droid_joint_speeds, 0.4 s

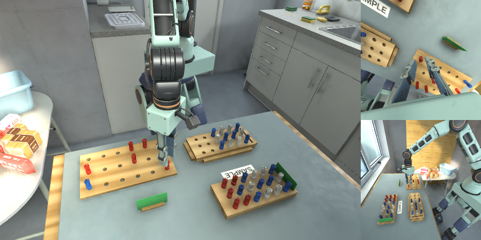R joints 51 39 19 92 -15 50 -56, 460 -325 86, 0 0 -100, 50 -87 0, 30. Torso joints 350. Base. Camera 828 -549 563, -63 46 -63, 56 83 4

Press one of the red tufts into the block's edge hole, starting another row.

[-0.02, 0.10, -0.04, 0.03, -0.04, -0.13, 0.02, 0.78, 0.000, 0.000, 0.000, 0.000]
